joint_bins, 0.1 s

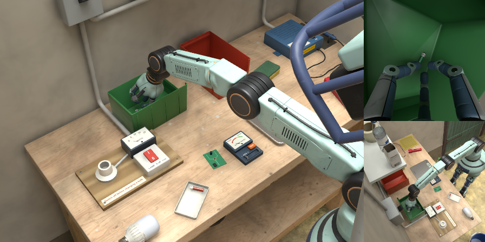R joints 5 70 30 8 50 15, 803 -52 926, 43 6 -90, 83 -43 36, 18, tips 0 -17 146, 15 8 147, -15 9 147. Torso joints 303. Camera -94 764 2022, 47 -53 -71, -78 -63 -4

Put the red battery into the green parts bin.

128 119 135 128 131 129 34 128 128 128 128 128 128 128 128 128 128
